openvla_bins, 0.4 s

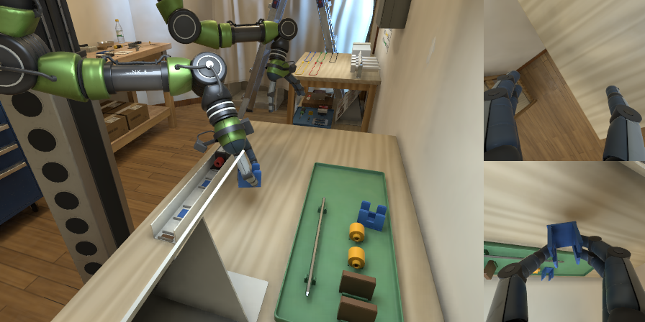R 23 30 662, 39 74 54, -8 -56 83, 31, tips 0 -24 144, 12 24 147, -12 25 146. L 165 -227 1078, 32 85 42, -80 48 -36, 126, tips 0 75 145, 12 -74 147, -12 -74 147. Base. Camera 454, -2 -86 -50

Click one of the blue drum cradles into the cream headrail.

46 136 118 131 175 150 34 128 128 128 128 128 128 128 128 128 128 128 128 128 128 128 255 128 128 128 128 128 128 128 128 128 128 128 128
